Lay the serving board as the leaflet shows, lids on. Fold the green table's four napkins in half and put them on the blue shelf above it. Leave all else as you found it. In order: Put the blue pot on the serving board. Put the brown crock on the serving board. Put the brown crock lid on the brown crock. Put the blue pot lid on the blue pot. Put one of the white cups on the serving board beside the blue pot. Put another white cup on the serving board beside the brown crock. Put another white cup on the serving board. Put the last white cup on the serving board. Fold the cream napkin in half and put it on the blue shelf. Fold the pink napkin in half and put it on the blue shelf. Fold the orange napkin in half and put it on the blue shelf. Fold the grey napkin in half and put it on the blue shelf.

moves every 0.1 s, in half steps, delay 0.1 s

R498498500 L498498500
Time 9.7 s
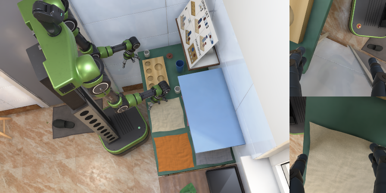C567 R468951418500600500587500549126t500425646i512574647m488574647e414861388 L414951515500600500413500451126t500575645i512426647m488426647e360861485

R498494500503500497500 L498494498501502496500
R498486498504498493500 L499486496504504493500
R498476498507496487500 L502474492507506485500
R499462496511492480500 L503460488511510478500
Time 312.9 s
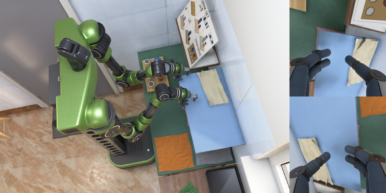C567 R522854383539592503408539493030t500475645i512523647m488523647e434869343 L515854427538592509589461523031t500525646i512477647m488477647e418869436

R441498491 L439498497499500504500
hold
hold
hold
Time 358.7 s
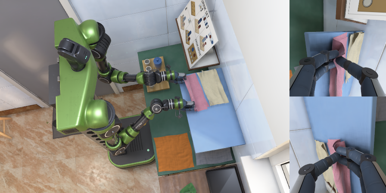C567 R528866379575565507435576493000t500497641i512506644m488507644e409870325 L518865426575565510565424509000t500504641i512494644m488493645e388870446

R486508497
L492504500
hold
hold
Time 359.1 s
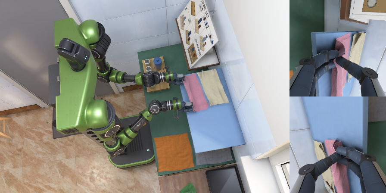C567 R526867378576564507436576494000t500497641i512506644m488507644e407869322 L516867426576565510564424509000t500504641i512494644m488493645e385869447

hold
R496498499500500498500 L496500499501500496500
R494498499501500496500 L494500499501500494500
R492498500499500494500 L490502498502500490500
R490500500500500492500 L486502499501500488500
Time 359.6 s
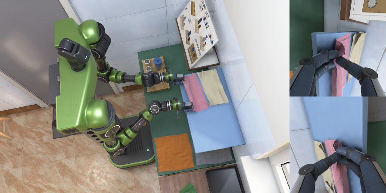C567 R526867378576564508436577494000t500497641i512506644m488507644e406869322 L516867426576564510563423508000t500504641i512494644m488493645e384869447

R490500500500500490500 L484502498502500484500
R488500497500500490500 L482504498502502482500
R488500497501500488500 L482504498502500482500
R490500498500500490500 L484504497502502482500
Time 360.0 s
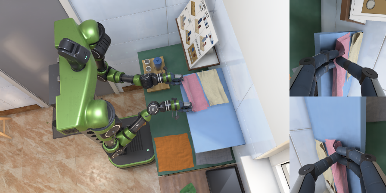C567 R525867378579561508440580494000t500497641i512506644m488507644e405869320 L514867426581558511558419508000t500504641i512494644m488493645e381868449

R490500500502500492500 L486502497501500486500
R492500500501500494500 L490502498503502488500
L492500498
hold
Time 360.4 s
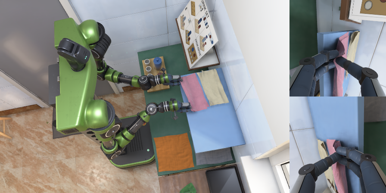C567 R523867378582557508443582495000t500497641i512506644m488507644e403868318 L512868425585551511551414507000t500504641i512494644m488493645e377867451

R498498500500500498500
hold
hold
hold
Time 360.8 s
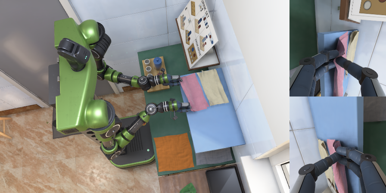C567 R523867378583556508444583495000t500497641i512506644m488507644e403868318 L512868425586550511549413506000t500504641i512494644m488493645e377867452

R500500498 L498498502498498500500
Rt500508496i500491496m500490496 L500498502t500491496i500509496m500510495
R500498498t500496501i500501500m500501500 L500496502t500503502i500499500m500499500
R498494498t500488504i500508502m500508502 L500494500t500512505i500491502m500492502
